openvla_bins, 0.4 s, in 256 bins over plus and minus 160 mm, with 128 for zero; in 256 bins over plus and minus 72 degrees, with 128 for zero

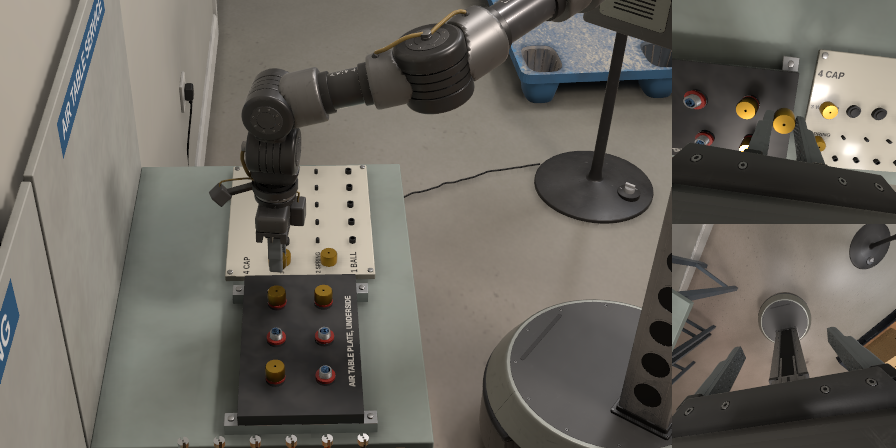R 421 -583 2080, 0 78 63, 60 -50 62, 110. L -92 52 1757, -1 78 63, 10 -63 77, 28. Camera 2088, 1 -78 -63

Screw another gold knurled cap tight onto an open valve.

128 128 128 128 128 128 255 163 168 79 128 81 90 46
